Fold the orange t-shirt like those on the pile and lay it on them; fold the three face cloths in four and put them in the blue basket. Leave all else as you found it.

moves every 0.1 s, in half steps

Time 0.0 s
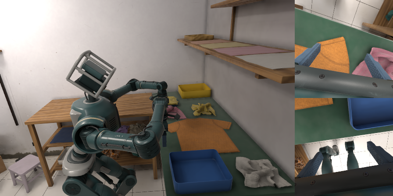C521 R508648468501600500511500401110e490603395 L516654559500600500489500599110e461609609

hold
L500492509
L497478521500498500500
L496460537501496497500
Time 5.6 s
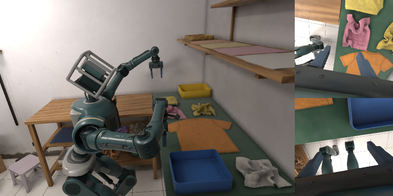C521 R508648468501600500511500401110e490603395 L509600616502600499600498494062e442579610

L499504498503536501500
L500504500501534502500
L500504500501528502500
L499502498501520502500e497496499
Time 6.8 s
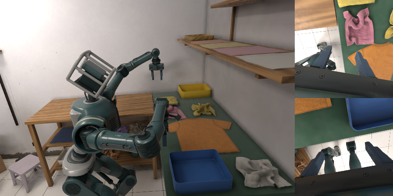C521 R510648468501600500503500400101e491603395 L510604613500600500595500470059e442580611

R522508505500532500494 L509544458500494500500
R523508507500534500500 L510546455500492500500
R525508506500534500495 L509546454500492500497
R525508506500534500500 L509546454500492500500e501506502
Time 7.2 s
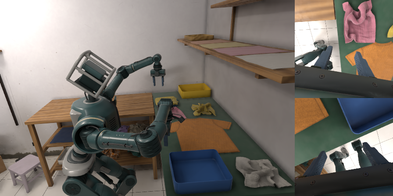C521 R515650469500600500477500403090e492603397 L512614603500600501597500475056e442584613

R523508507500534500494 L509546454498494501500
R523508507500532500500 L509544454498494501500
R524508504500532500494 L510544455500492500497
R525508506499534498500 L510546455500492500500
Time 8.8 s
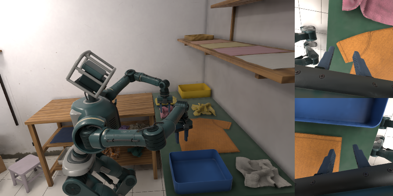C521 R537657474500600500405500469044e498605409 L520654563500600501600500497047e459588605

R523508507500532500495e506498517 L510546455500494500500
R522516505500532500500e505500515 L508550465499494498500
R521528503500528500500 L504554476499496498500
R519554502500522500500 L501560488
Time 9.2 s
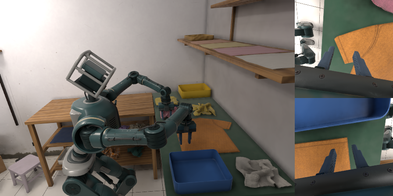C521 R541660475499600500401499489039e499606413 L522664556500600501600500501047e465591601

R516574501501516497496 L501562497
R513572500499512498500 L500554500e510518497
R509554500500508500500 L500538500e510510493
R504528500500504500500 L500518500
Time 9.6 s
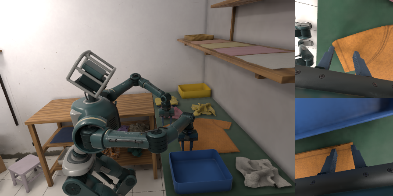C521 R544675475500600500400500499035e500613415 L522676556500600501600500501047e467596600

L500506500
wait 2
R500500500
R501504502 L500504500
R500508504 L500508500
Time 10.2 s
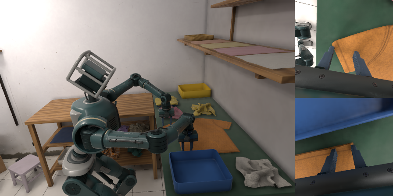C521 R544676476500600500400500499035e500614415 L522676556500600500600500501047e467596600

R500510504 L501510502
R500510504 L501508502
R500510504502502499500 L500508500498500501500
R500510504 L500508500
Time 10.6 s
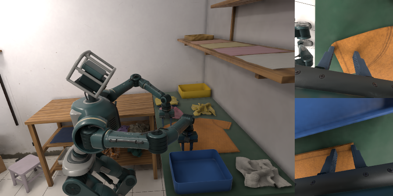C521 R544678477500600500400500499035e500615416 L522678556500600500600500501047e468597600

hold
hold
hold
L500502500
R500504500 L500504500
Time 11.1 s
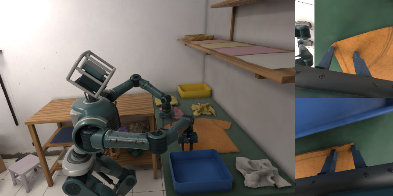C521 R544679477500600500400500500035e500616416 L522679556500600500600500501047e468598600

R500506500 L500506500
R500508500 L500506500
L500506500
R500508500 L500506500500500500497
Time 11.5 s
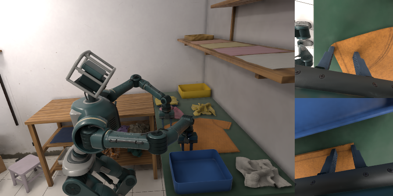C521 R544679477501600500400501500035e500616416 L522680556500600500600500501047e468598600

L502508499
L499508498
hold
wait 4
R500508500500498500494 L500508500501500502493
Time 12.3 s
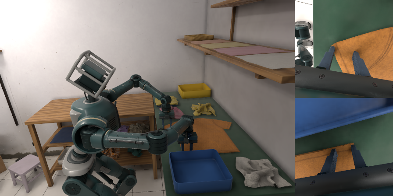C521 R544679477501600500400501500035e500616416 L522680556500600500600500501044e468598600

L500506500
R498508501499500503500 L500506500500500500490
R498508501
L500508500500500500509
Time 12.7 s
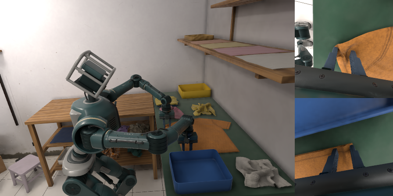C521 R544679477501600500400501500029e500616416 L522680556500600500600500501030e468598600

hold
L498506501
R498508501501500502503
R498508501501500502497 L498508501499500503492
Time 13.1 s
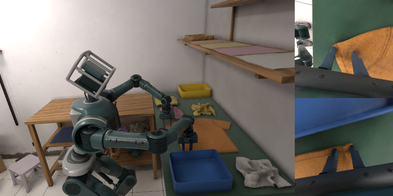C521 R544679477501600500400501500032e500616416 L522680556500600500600500501039e468598600

hold
L498508501
hold
R497508499501500502496 L498508501500498500495
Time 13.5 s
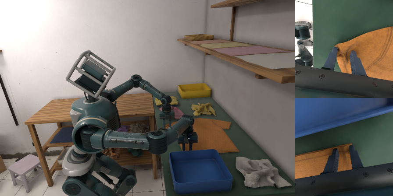C521 R544679477501600500400501500027e500616416 L522680556500600500600500501032e468599600

hold
R497510499499500503495 L498508501500500500494
hold
hold
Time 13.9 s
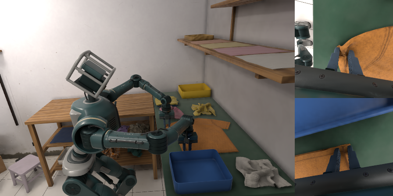C521 R544679477501600500400501500019e500616416 L522680555500600500600500501022e468599600

R497508499
R497508499501500502496 L499506503501500502494
hold
L500508500
hold
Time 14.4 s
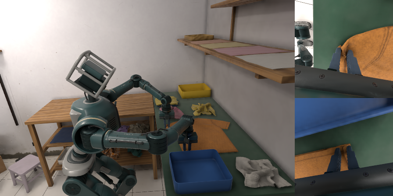C521 R544679477501600501400501500015e500616416 L522680556500600500600500501016e468599600

R498510501498500501495 L500508500500500500494
hold
hold
hold
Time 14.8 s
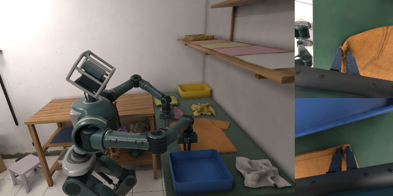C521 R544679477501600500400501500011e500616416 L522680555500600500600500501011e468599600

R497508499501500502494 L498508501501500502495
R497508499501500502494 L498508501501500502495
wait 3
R502510499
hold
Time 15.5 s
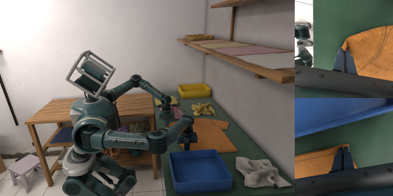C521 R544679477501600501400501500003e500616416 L522680555500600500600500501004e468598600

hold
R499508498
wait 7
R502510499
hold
hold
R499508498
hold
hold
hold
hold
hold
hold
R502510499
hold
hold
R499508498
hold
hold
hold
hold
hold
R502510499
hold
hold
R499508498
hold
hold
hold
hold
hold
hold
R502510499
hold
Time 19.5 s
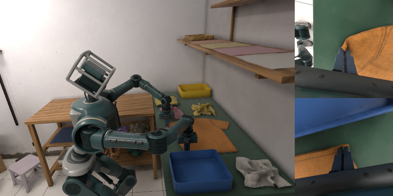C521 R544679477501600501400501500003e500616416 L522680555500600500600500501004e468598600

hold
R499508498
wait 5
R502510499
hold
hold
R492504497 L491504500
R484500494499498503500 L484498499
R474492492 L474490497498500501500
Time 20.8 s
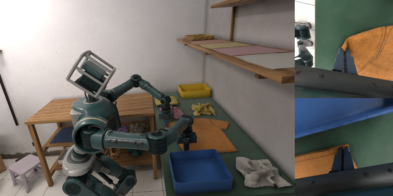C521 R543679477500600500400500499003e500616415 L521680555500600500600500501004e468598600

R468488493498500501500 L470482497
R464490495498500501500 L465484497
R463496496 L463494496
R463500496 L462500498
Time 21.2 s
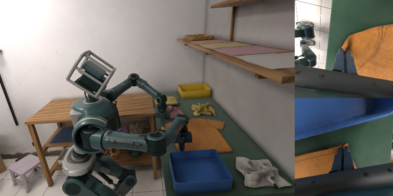C521 R535677475499600499400499499003e499614410 L513677554500600499600500501004e463597604

R462500498 L462500498e482492513
R462500498 L460500499
R462500498 L461498497
R461500497 L461500497
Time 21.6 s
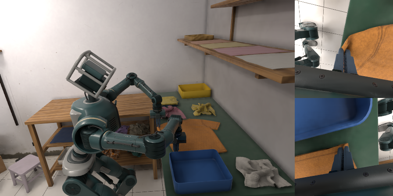C521 R527677475500600499400500499003e497614406 L505677554500600499600500501004e459596607

R461500497 L461500497
R462500498 L462500498
R462500498 L462498498e480516518
R462500498 L461498497
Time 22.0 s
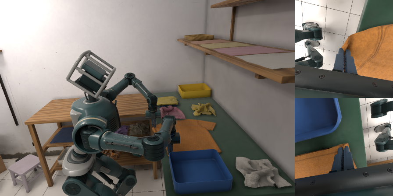C521 R519677475499600499400499499003e496614403 L497677553500600499600500501004e455597611

R461500497 L459500497
R463500496 L461500497501500502500
R463500498 L462500498
R469500499 L469500499
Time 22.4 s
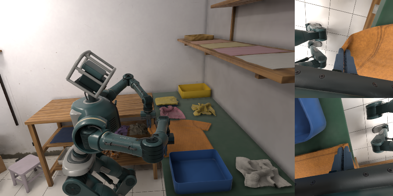C521 R510677474499600499400499499003e495614401 L488677552499600500600501501004e451598613

R477498498 L478500500
R488500499 L488500499
hold
hold
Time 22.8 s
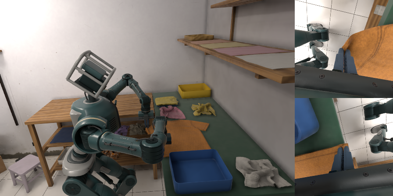C521 R507677474499600499400499499003e495614400 L484677552499600500600501501004e450599614

R500500500
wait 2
R500492500501500502500 L502480499499498503500
R502486499500500504500 L504462500500498504500
R504484500500500504500 L510454502500500504500
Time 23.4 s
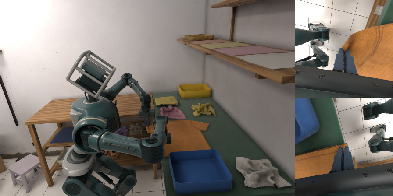C521 R507676474498600500400498499003e495613400 L485673552498600499600502502004e449597614

R507484501500498504500 L516456501500500504500
R509484500500498504500 L522460500501500506500
R511486499501500506500 L527460500501500506500e513476485
R513488500501500506500 L534462502500500504500
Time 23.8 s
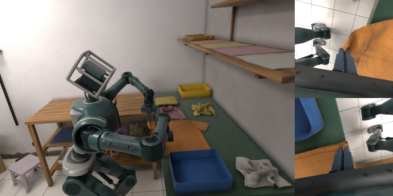C521 R508673474495600500400495498003e495612400 L489664552494600499600506501004e450593612

R514488502500498504500 L538466502500498504500
R516488501500500504500 L541470503500498504500
R518490500500500504500 L546474503500500504500
R520492499498500505500 L550478503501500506500
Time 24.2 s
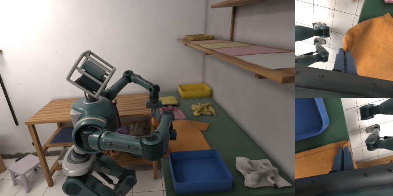C521 R512670474490600500401490498003e495611402 L499656553490600499599510502004e455591609

R521492501498498505500e504494509 L552482502501500506500
R521494501501498506500e503490512 L554486501500500504500
R522496500e504496509 L556490502500498504500e532496469
R522498500500500504500 L557494504500498504500e534494468
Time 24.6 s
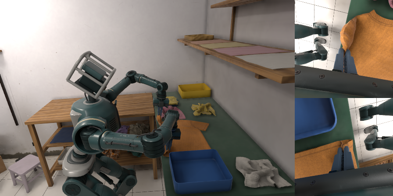C521 R517668474486599499401486497003e496610404 L510653554486599499599514503004e462590602

R522498500500500504500 L557496504500500504500e535498468
R521502501500500504500 L557506504500500504500e536508465
R521502503500500504500 L558508501500500504500
R521504501501498506500 L554514501500500504500
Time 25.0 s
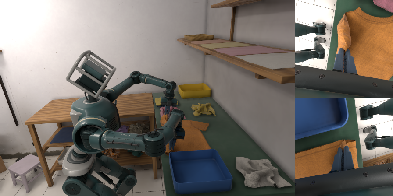C521 R521668474483598499402483497003e498611407 L523653554482598499598518503004e470591594

R521506501501498506500 L552518502500498504500
R520508499500500504500 L550522503500498504500
R518508500500500504500 L547526502500500504500
R518510500500500504500 L543530502502500504500
